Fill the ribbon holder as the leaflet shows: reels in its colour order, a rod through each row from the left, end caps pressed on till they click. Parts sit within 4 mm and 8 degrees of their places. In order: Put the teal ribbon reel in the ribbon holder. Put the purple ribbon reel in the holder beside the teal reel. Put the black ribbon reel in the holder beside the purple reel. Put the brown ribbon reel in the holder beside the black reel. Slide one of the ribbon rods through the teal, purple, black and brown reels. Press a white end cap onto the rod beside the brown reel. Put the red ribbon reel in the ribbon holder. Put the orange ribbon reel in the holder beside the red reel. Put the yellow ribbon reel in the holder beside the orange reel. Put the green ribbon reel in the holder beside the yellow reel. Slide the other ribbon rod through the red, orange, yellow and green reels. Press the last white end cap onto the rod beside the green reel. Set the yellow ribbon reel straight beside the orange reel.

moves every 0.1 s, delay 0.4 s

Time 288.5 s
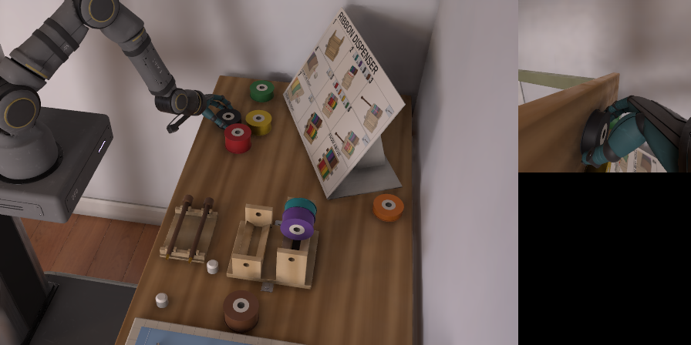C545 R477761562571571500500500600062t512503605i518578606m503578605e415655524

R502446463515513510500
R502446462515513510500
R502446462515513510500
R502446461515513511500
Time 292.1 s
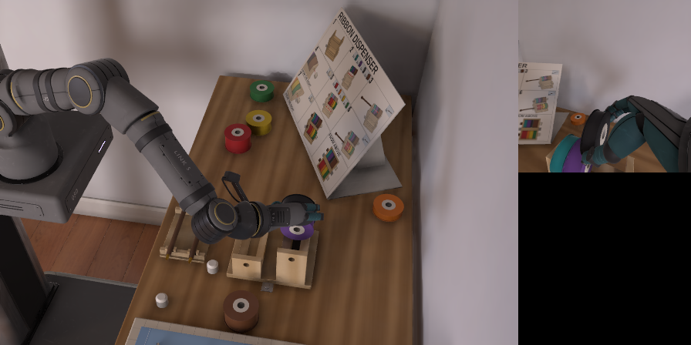C545 R519721442524570568597483483062t512503605i518577605m503578605e430659459

hold
R500500500
hold
hold
R499513501501500500500
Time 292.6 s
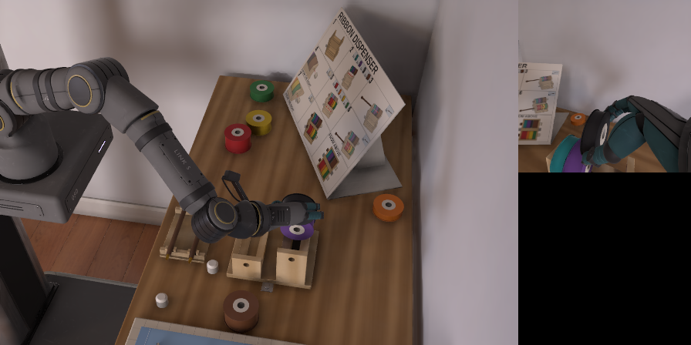C545 R519721443524570568597483483062t512503605i518577605m504578605e430659459

R499528502502501500500
R499540502
R500541501
R500536501
R500528501
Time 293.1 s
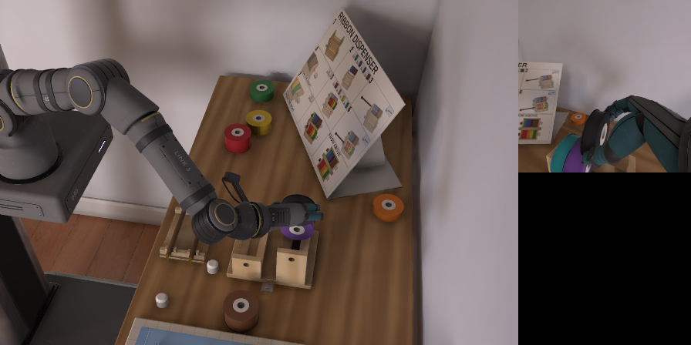C545 R519723443524569568597483483062t512503605i518577605m504578605e430659459

R500517501500500499500
Rt505544490m500486499
hold
hold
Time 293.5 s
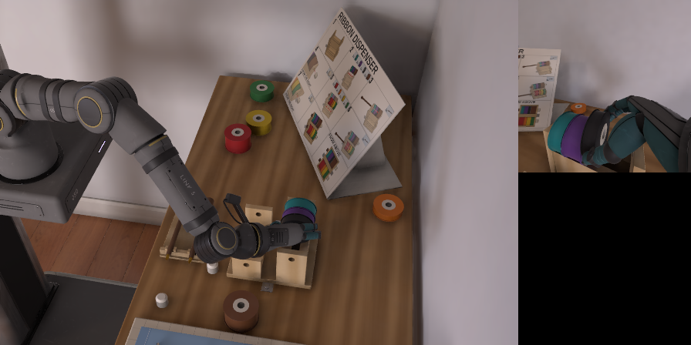C545 R519738444525568569597483482062t512503605i518577605m504578605e432668457

Rt503534495i498476498m500489499
Rt501512500i499492500m500496500
Rt499500500i500501500m500501500
Rt499499500i501501500m501502500
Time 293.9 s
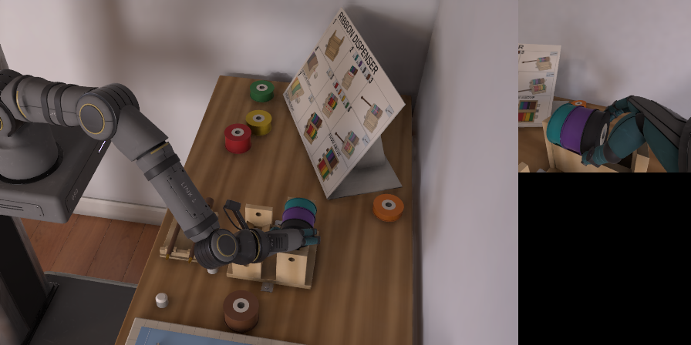C545 R519741444525568569597482482062t512503605i518577605m504578605e433671456

Rt499499500i501502500m501502500
Rt500499500i500502500m500502500
Rt500495500i500506500m500505500
Rt501492499i499506500m500508500
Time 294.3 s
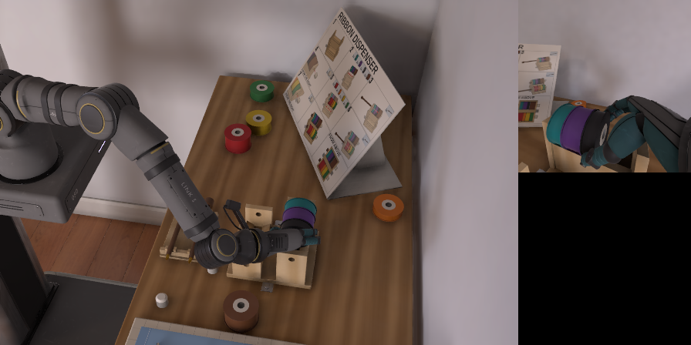C545 R519741444525568569597482482066t512501605i518579605m503579605e433671456

Ri499505500m500506500
Rt501496499
Ri500501500
hold
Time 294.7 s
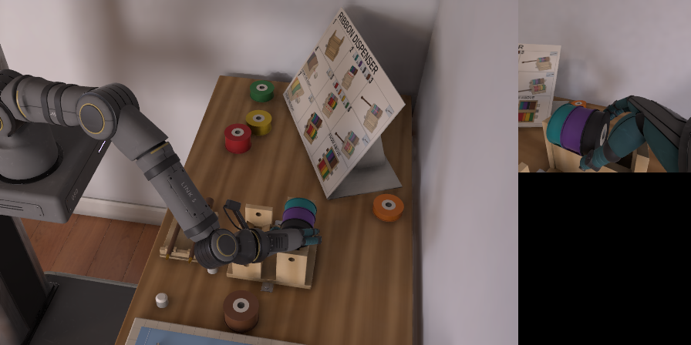C545 R519741444525568569597482482075t512497605i518584605m504583606e433671456

Rt500499500
hold
R499497499
R499484499
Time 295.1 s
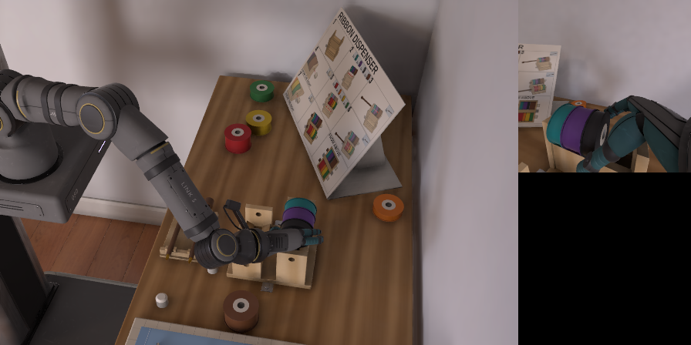C545 R519741444525568569597482482081t513491604i518587605m504588606e433671456

R498471498499500501500
R494465495494500501500
R487469489488500502500
R482480484482500503500
R479490482480500504500
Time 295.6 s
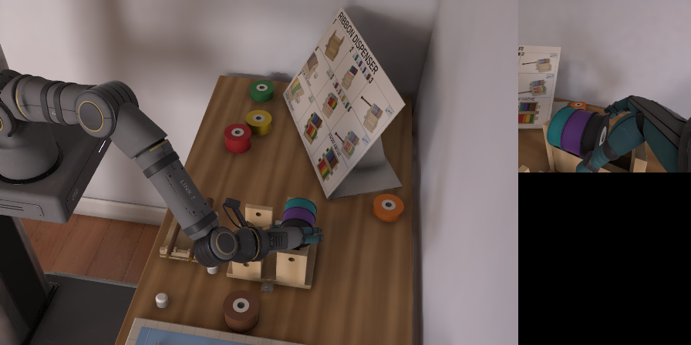C545 R519738444525568569597482482081t513491604i518588605m504588606e433669456

R478497481479500505500
R478499481479500505500
R479501481478499505500
R480502482478499504500
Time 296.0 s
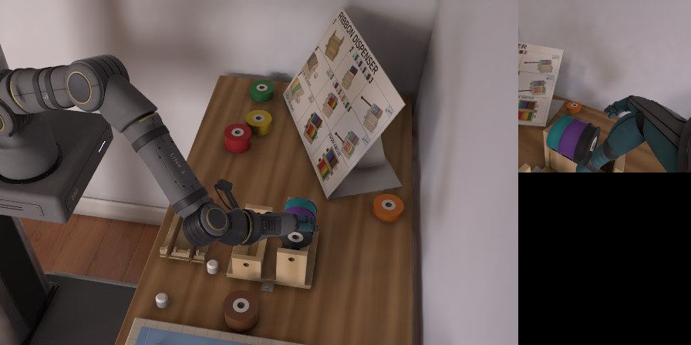C545 R514728439523579557597482484081t513491604i518588605m504588606e430658460

R481502482478500504500
R482503483479500504500
R483505485479500505500
R485507486478500505500e498493515
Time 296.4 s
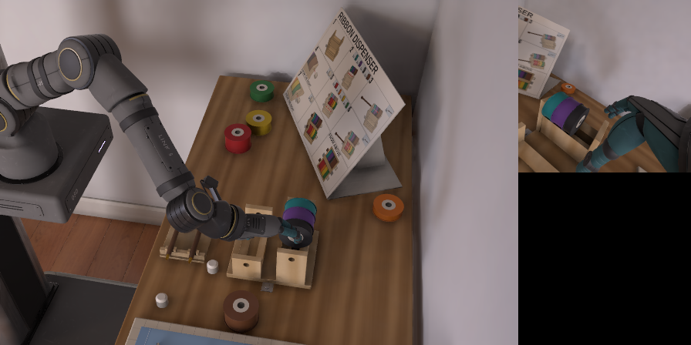C545 R506728431519593533598484489081t513491604i518588605m504588606e427650465

R487509486478500504500e499495515
R489510487478500504500
R490511488479500504500
R492512489479500504500
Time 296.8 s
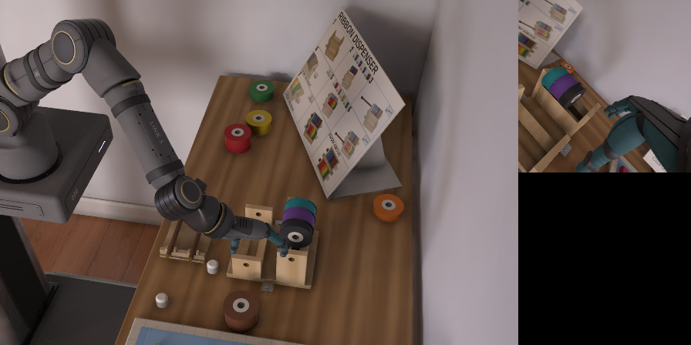C545 R499730424514599507599487493081t513491604i518588605m504588606e424645469

R494514490478500504500
R495517491478500504500
R496518492478500505500
R497518491478500505500
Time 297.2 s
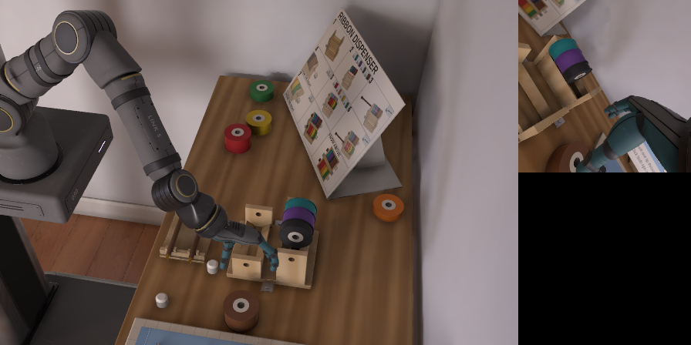C545 R495734419509597479599490497081t513491604i518588605m504588606e424643474

R497517491478500504500
R497516492479500503500
R498513493482500503500
R499510494486500502500
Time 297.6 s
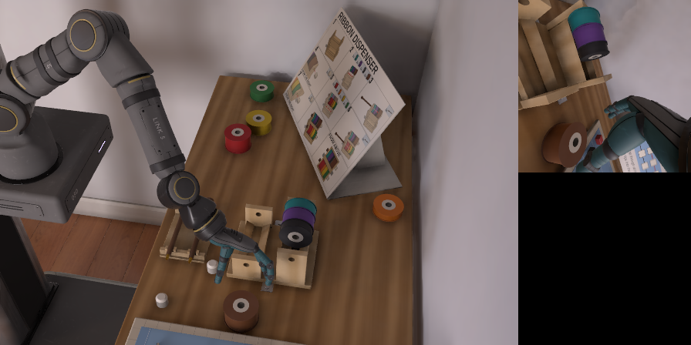C545 R493740415504588453600495499081t513491604i518588605m504588606e428647481

R500505496491500501500
hold
hold
hold
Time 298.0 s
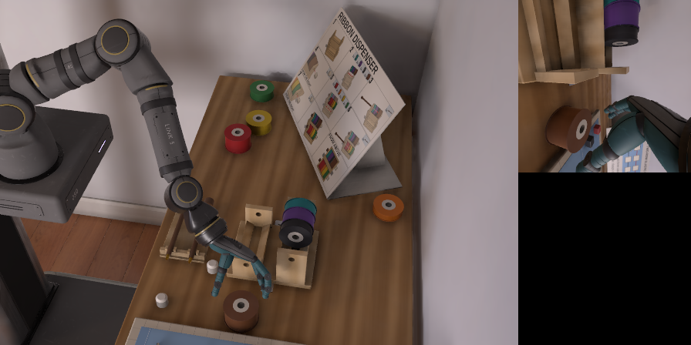C545 R491745411500575433600500500081t513491604i518588605m504588606e434662496

hold
R500509500e502510502
R500518500e504519502
R501525500e505525502
R501525500e504523501
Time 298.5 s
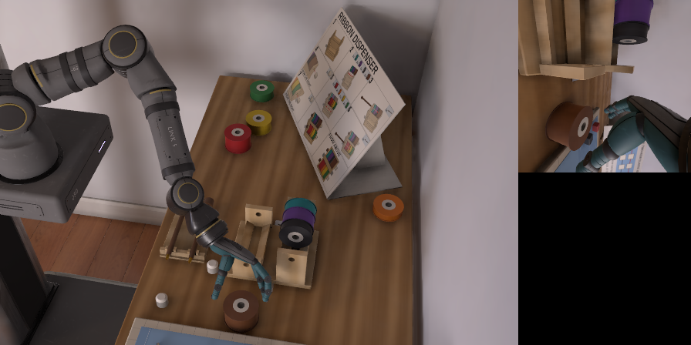C545 R491746410500571429600500500081t513491604i518588605m504588606e435668500

R500523500e503522501
R499520500e502519501
R500512500e501512501
R500505500e501506499
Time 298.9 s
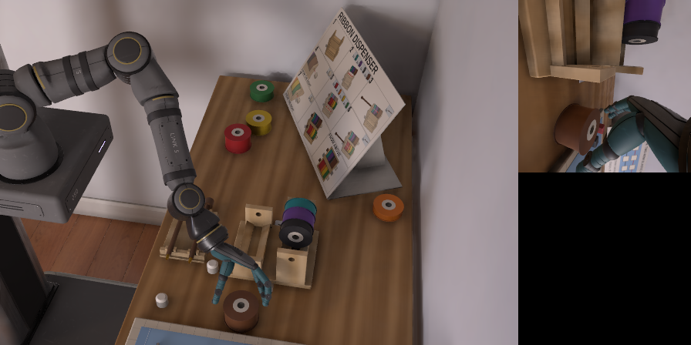C545 R492751411500571429600500500081t513491604i518588605m504588606e436674501

Re500500500
hold
hold
Rt500503501i500496501m500498500
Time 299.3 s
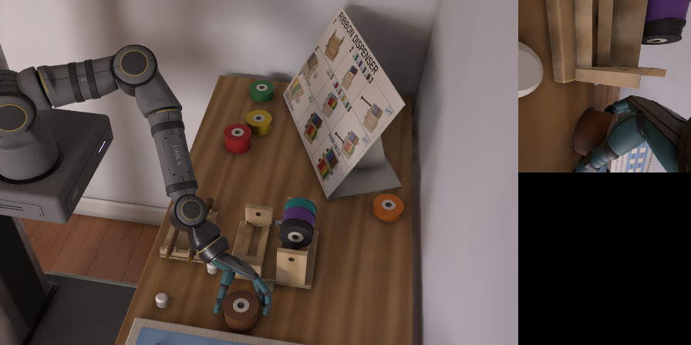C545 R492759411500571429600500500081t513491604i518588605m504588606e437681501

Rt500508501i500490501m500492500
Rt500512501i500487501m500489500
R500500499t500512500i500489500m499489500
Rt500505500i500499500m499499500
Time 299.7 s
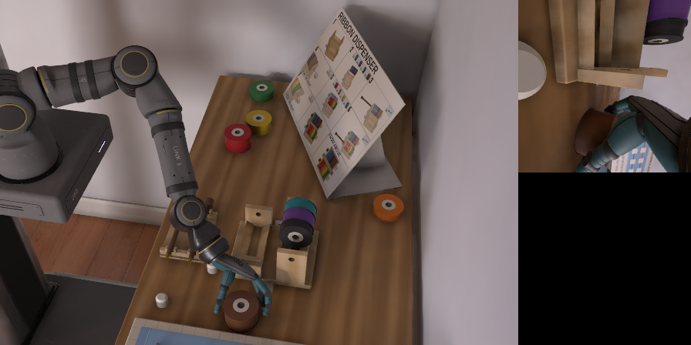C545 R492759411500571429600500500081t513491604i518588605m504588606e437681501

Rt500514502i499493501m500498500
Rt501532499i499481500m500492499
Rt502545493i499470497m500485498
R500497500501499500500
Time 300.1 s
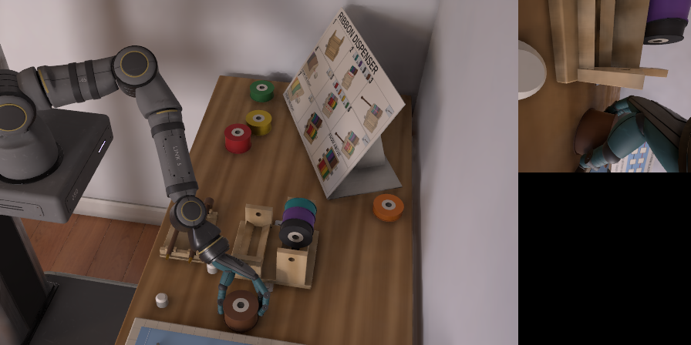C545 R492759411500571429600500500065t513499604i518577606m503578606e437681501

R501483501503499500500t503543491i500469496m501484498
R502467503505499499500
R505455508511499497500e490440482
R507452512517499495500e482429470
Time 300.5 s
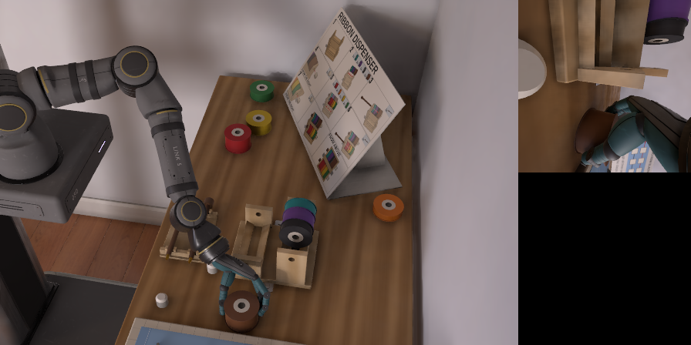C545 R492759411500571429600500500063t512503606i517577606m503578605e437681501

R509451514522499495500e473426458
R510450514523498494500
R511449515522498494500
R511449515522498494500
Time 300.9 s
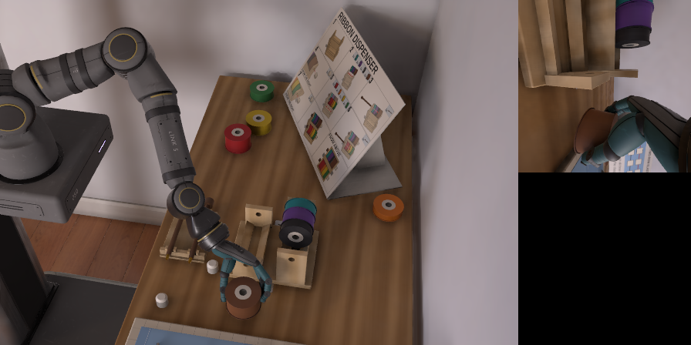C545 R493747413503577436600498501062t513503605i518577606m504578605e436668498

R512452514522498494500e472473475
R511456513523498494500
R511464513523498494500
R511470512523498494500
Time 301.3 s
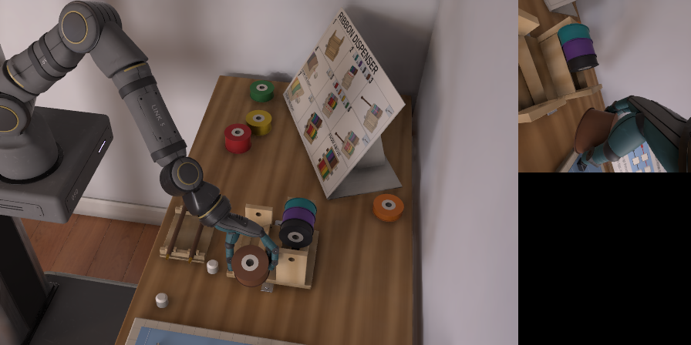C545 R497730420510591460599490501062t512503605i519577606m504578605e425644482

R511476510522498494500
R512482510522497494500
R512489509522497494500
R513495508522498494500
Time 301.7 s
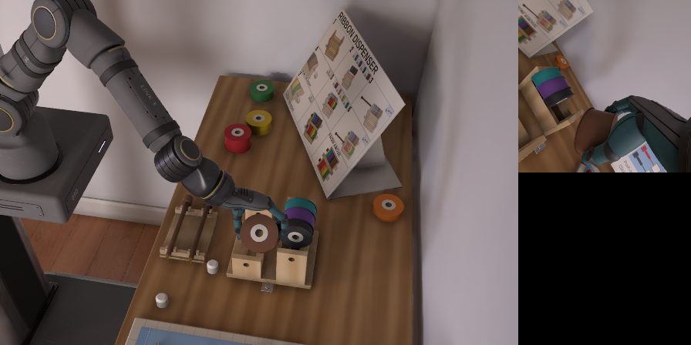C545 R501715426518598487598482500062t512503605i519577606m504578605e417636476

R513502506522498494500t505543491m499484498
R514508505522498494500
R514515504522498493500
R514519504522498493500
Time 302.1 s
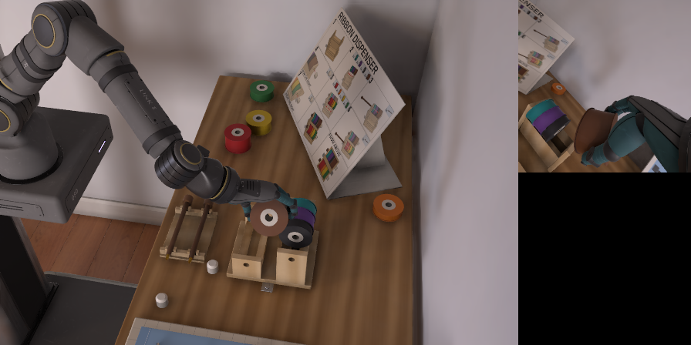C545 R506709430525596515597475497062t512503605i519577606m504578605e418637471

R514522503522498493500
R514523503522498494500
R512521503518499495500
R509516502514499496500
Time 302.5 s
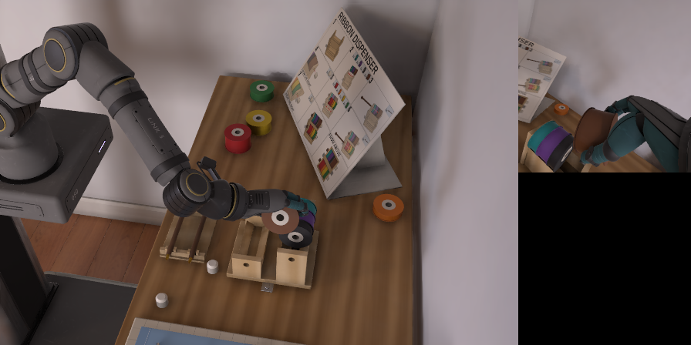C545 R511712433531586541595470492062t514503605i518577606m504578605e422644464

R505508501508500497500
Rt502543491i499469496
R500500500
hold
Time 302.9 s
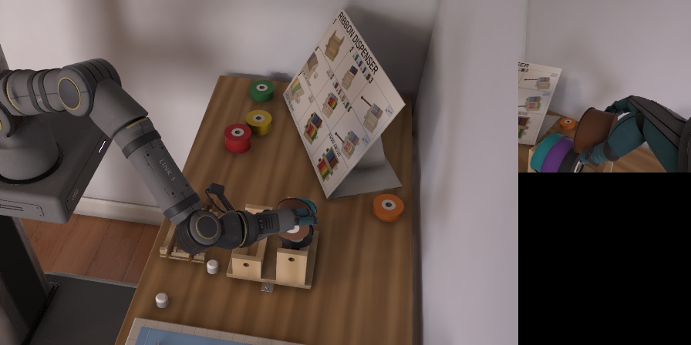C545 R516719435535570562593466485062t514503605i518577606m503578605e427657456

hold
R501513502499499501500
R501527503
R501540503t501543491m501485498
R500541500
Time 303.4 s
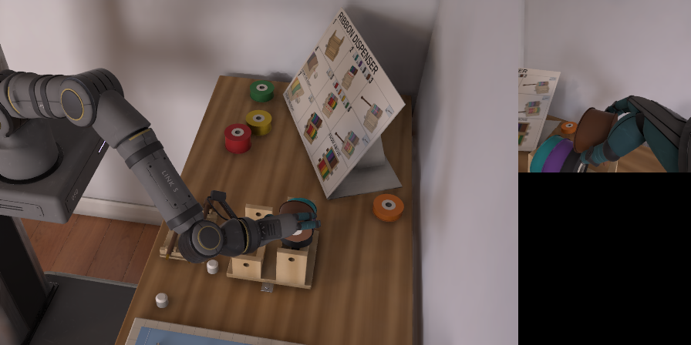C545 R517721436537566566592465484062t514503605i518577606m503578605e428661453

R500537500
R500529500
R500517500
hold
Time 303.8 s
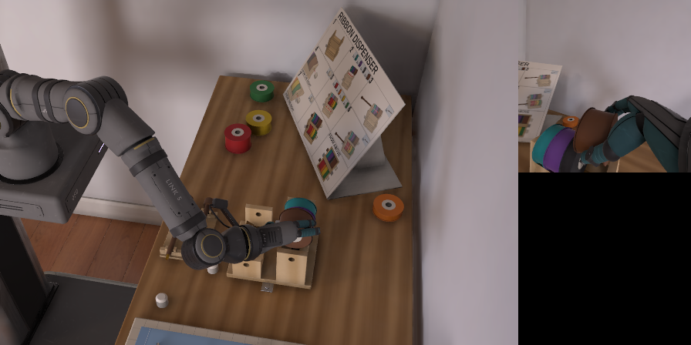C545 R518729436535567566593466485062t514503605i518577606m504578605e430666453

hold
hold
R500500500t501522499i499484500m500492500
Rt500499500i500499500m500499500
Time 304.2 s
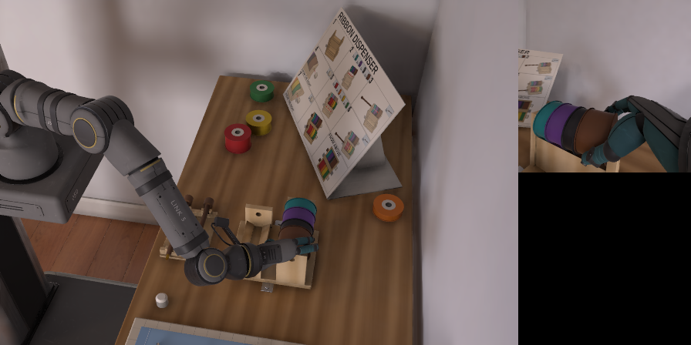C545 R518741436535567566593466485062t512503605i518577606m504578605e431674451

Ri500501500m500501500
Rt500499500i500502500m500502500
R499500500t500500501i500502500m500502500
Rt500499500i500502500m500503500
Rt500493499i500507499m500508500
Rt500492498
Rt500494499m499505500
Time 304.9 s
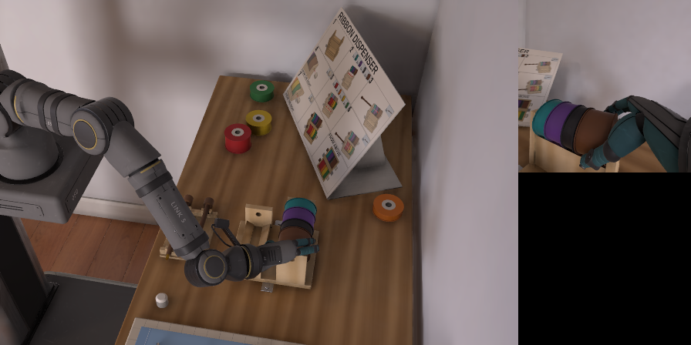C545 R518741436535567565593466485068t512499605i518580606m504580605e431674451

Ri500502500
Rt501499500
hold
Rt500499500
hold
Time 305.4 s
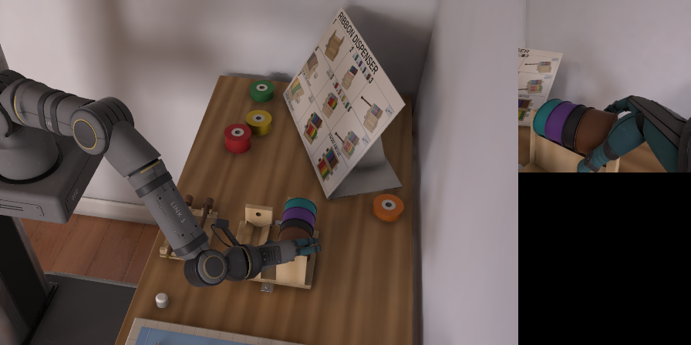C545 R517741436535567565593466485081t512492604i518587605m504588606e431674451

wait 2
R500492500
R500480500
R495469499498500502500
R487466497495500506500
R477472494492500510500
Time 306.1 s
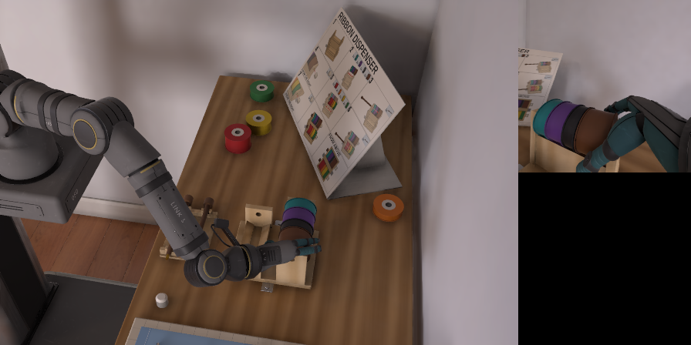C545 R517741436535567565593466485081t513491604i518588605m503588606e431674451

R470484492490500512500
R466495491489500514500
R465500491488500515500
R465501491487500516500
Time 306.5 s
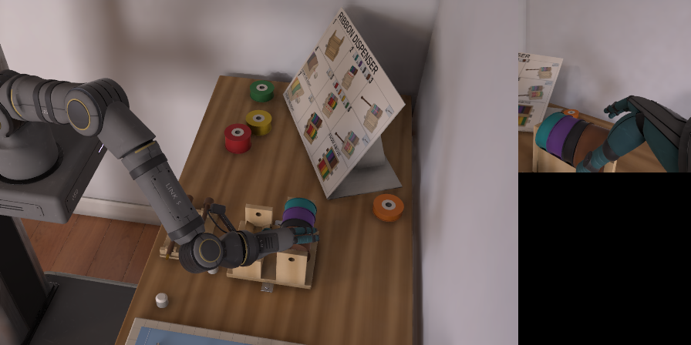C545 R515731436533571563594469486081t513491604i518588605m503588606e430665453

R465501491487500516500
R468501492489500514500
R474501493491499511500
R483501495494499507500
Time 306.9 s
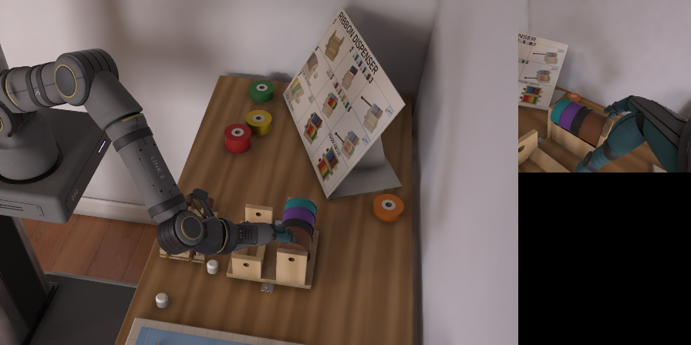C545 R502729432520583551598484488081t513491604i518588605m503588606e426653458

R492500497497500504500
R498500500499500502500
hold
hold
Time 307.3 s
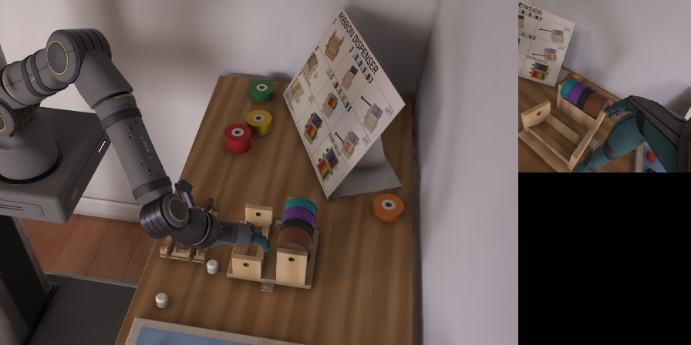C545 R491729429506592539599498490081t513491604i518588605m503588606e423646463

hold
B500504500
B501515500
B502530500
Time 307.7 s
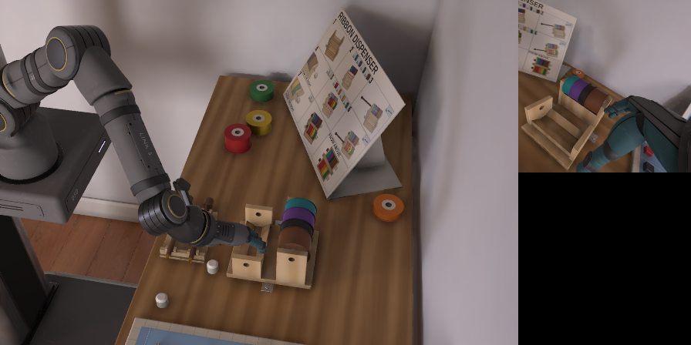C545 R489730429503592538599500490081t513491604i518588605m503588606e423645465

B503544500
B503554500
B503559500
B503558500
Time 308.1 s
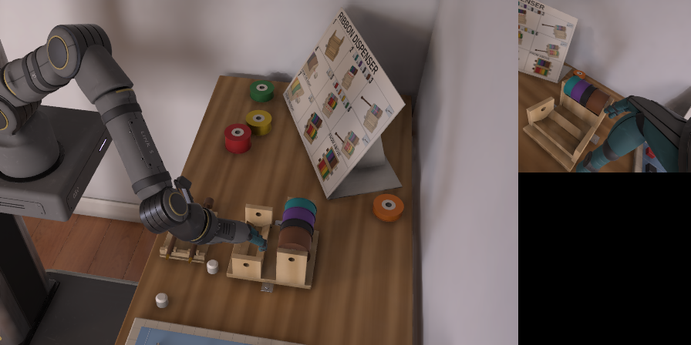C545 R490730432503592538599500490081t513491604i518588605m503588606e424645467

B503552500
B503542500
B502528500
hold
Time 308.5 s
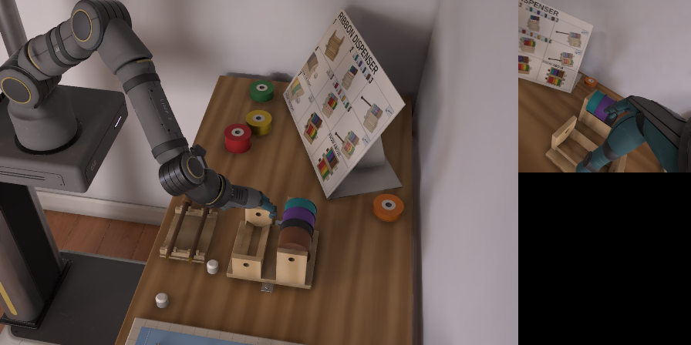C545 R495730454503592538599500490081t513491604i518588605m503588606e428645487

hold
hold
hold
hold
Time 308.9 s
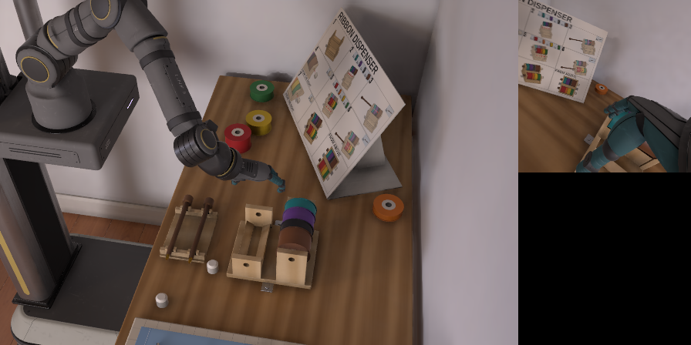C545 R499730470503593538599501490081t513491604i518588605m503588606e433645504

hold
hold
R491506498497500504500t500506501i499497501m500497500
R482512496494500507500t500512501i499491501m500492500
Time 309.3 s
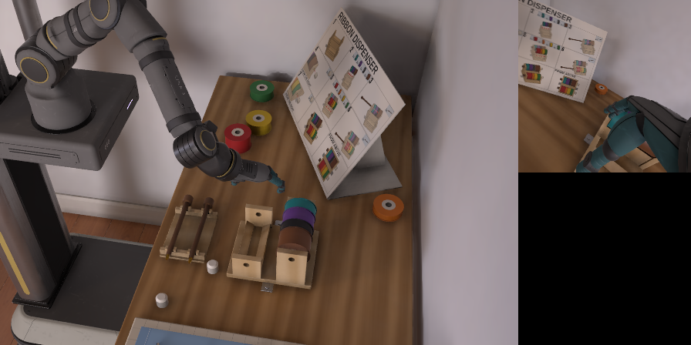C545 R499730469503593538599501490081t513491604i518588605m503588606e433645505

R473519493490500511500t500514500i500489500m500489499
R469522492489500513500t500511500i500490500m500489500
R466524491488500515500t500510500i500491499m500488500
R466524491487500515500t500512500i500489500m500488500
R466524492487500515500t500512500i500489500m500488500
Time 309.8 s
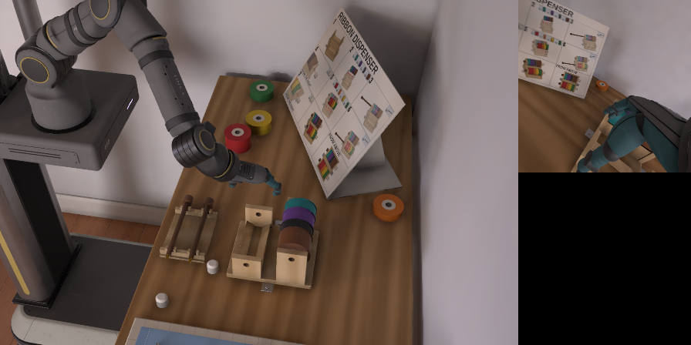C545 R496732468500594535599504490075t513497605i518584606m503585606e433645506

R467524492488500514500t500504500i500490500m500490500
R472520493490500512500t500503500i500494500m500495500
R480515495492500509500t500502499i500497499m500499499
R489508497495500506500t501517496i500489498m500495499
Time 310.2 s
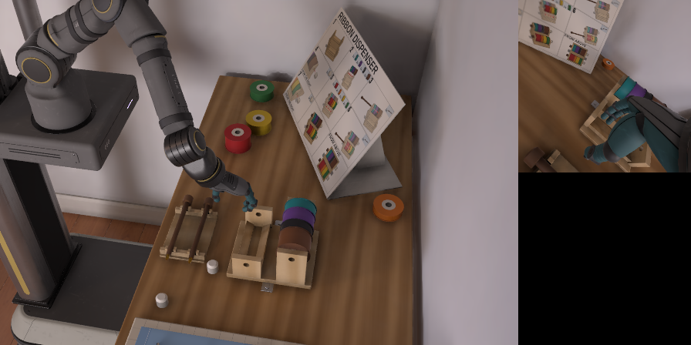C545 R484740465483596521597519488047t513511605i518570605m503570605e433644509

Rt500502500i500498500m500499500
R499500499t501513497i500491498m500494499
Rt499493502i500505501m500501501
hold
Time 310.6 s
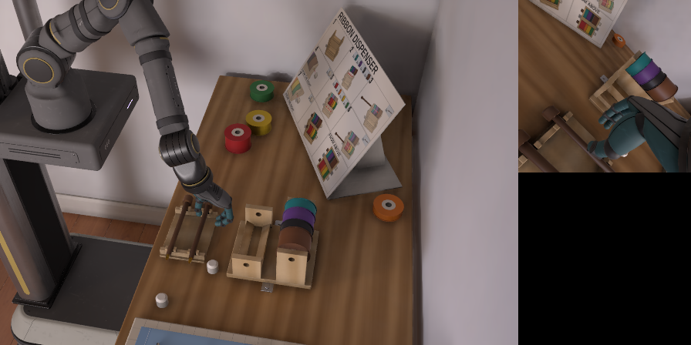C545 R473748462469595508593532484031t513517605i518560605m503561605e435645513

R500501500
R497510501m500501500
R493519502
R491523502501500500500
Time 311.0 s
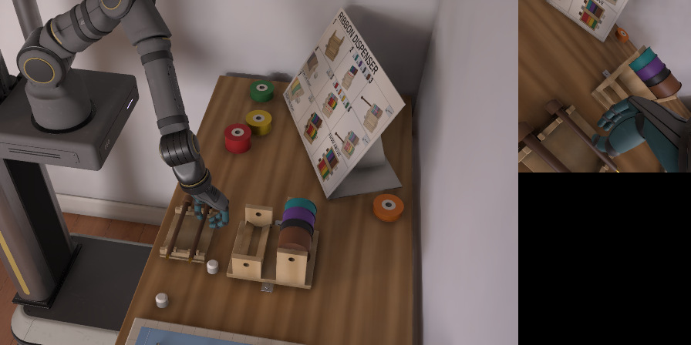C545 R471749461466594506593534484016t513527603i518553604m503557604e436646514

R492521501
R495514501
hold
hold
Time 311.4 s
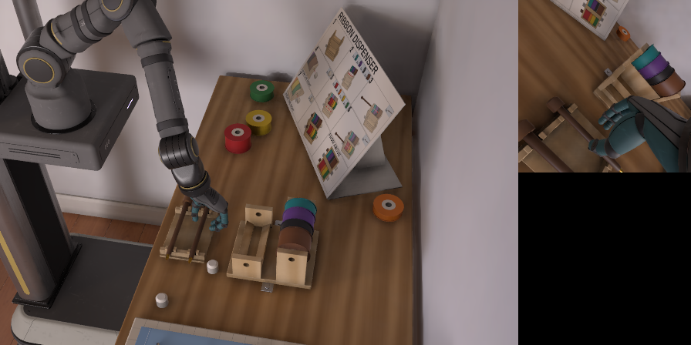C545 R470752462466594506593534484028t512519605i518559605m503560605e436647513

hold
Rt501505500i500497500m500497500
R501499500499500500500t501508500i500494500m500495500
Rm500495500
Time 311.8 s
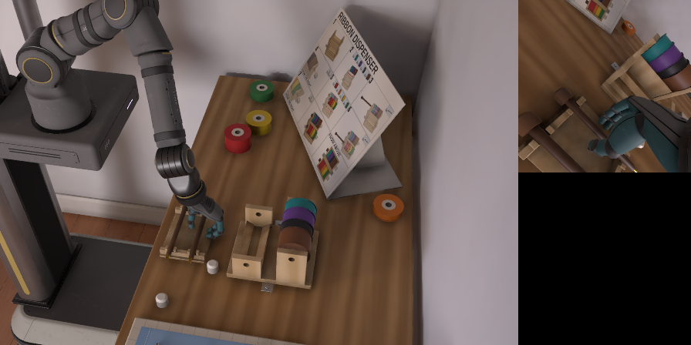C545 R468758462466594506593534484028t512519605i518560605m503560605e437649511

Rt500506500i500494500m500495500
Rt500506500i500494500m500495500
Rt500506500i500494500m500495500
Rt500506500i500494500m500495500
Rt500501499i500499499m500495500
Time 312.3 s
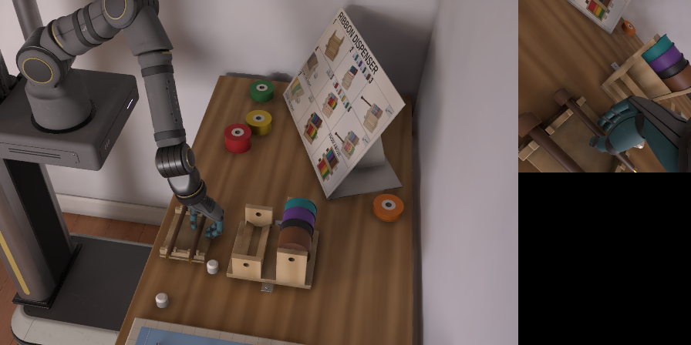C545 R468758462466594506593534484018t513525605i518555606m503556605e437649511

Rt500506498i500496498m500499499
Rt501511496i500494497m500499498
Rt501515495i499492497m500498498
hold
